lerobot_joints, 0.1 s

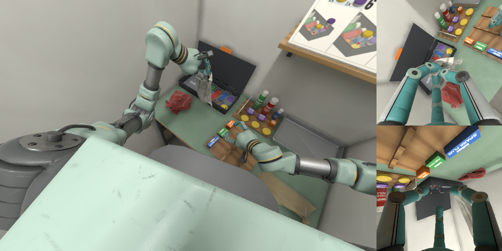R joints 63 42 -110 128 16 -68 57, 447 -73 949, 63 44 -64, -3 84 55, 50, tips 0 -33 147, 28 17 147, -28 17 146. L joints 40 16 -9 119 98 -137 124, 555 136 1149, 53 -46 -71, -77 -61 -18, 0, tips 0 2 145, 11 1 146, -2 -10 143. Torso joints 508. Base. Head 22 60. Camera 88 25 1526, 46 19 -87, 38 -93 0
{"right_j1.pos": 63.3, "right_j2.pos": 42.1, "right_j3.pos": -110.1, "right_j4.pos": 127.9, "right_j5.pos": 15.9, "right_j6.pos": -67.8, "right_j7.pos": 56.8, "right_grip.pos": 35, "right_thumb_x.pos": 0.0, "right_thumb_y.pos": -32.8, "right_thumb_z.pos": 146.6, "right_index_x.pos": 28.4, "right_index_y.pos": 16.7, "right_index_z.pos": 146.6, "right_middle_x.pos": -28.1, "right_middle_y.pos": 16.8, "right_middle_z.pos": 146.3, "left_j1.pos": 40.4, "left_j2.pos": 16.3, "left_j3.pos": -9.0, "left_j4.pos": 119.1, "left_j5.pos": 98.1, "left_j6.pos": -137.1, "left_j7.pos": 123.7, "left_grip.pos": 0, "left_thumb_x.pos": 0.0, "left_thumb_y.pos": 2.0, "left_thumb_z.pos": 144.8, "left_index_x.pos": 11.0, "left_index_y.pos": 0.6, "left_index_z.pos": 145.6, "left_middle_x.pos": -2.3, "left_middle_y.pos": -9.7, "left_middle_z.pos": 143.3, "t1.pos": 508.4, "forward.pos": 0.0, "left.pos": 0.0, "turn_left.pos": 0.0, "pan.pos": 22.0, "tilt.pos": 60.0}

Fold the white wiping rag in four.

{"right_j1.pos": 63.3, "right_j2.pos": 42.1, "right_j3.pos": -110.1, "right_j4.pos": 127.9, "right_j5.pos": 15.9, "right_j6.pos": -67.8, "right_j7.pos": 56.8, "right_grip.pos": 35, "right_thumb_x.pos": 0.0, "right_thumb_y.pos": -32.9, "right_thumb_z.pos": 146.5, "right_index_x.pos": 28.2, "right_index_y.pos": 16.8, "right_index_z.pos": 146.6, "right_middle_x.pos": -28.2, "right_middle_y.pos": 17.0, "right_middle_z.pos": 146.2, "left_j1.pos": 40.4, "left_j2.pos": 16.3, "left_j3.pos": -9.0, "left_j4.pos": 119.1, "left_j5.pos": 98.1, "left_j6.pos": -137.1, "left_j7.pos": 123.8, "left_grip.pos": 22, "left_thumb_x.pos": 0.0, "left_thumb_y.pos": -20.9, "left_thumb_z.pos": 127.9, "left_index_x.pos": -23.0, "left_index_y.pos": 13.3, "left_index_z.pos": 118.5, "left_middle_x.pos": 20.5, "left_middle_y.pos": 12.2, "left_middle_z.pos": 119.8, "t1.pos": 508.4, "forward.pos": 0.0, "left.pos": 0.0, "turn_left.pos": 0.0, "pan.pos": 22.0, "tilt.pos": 60.0}
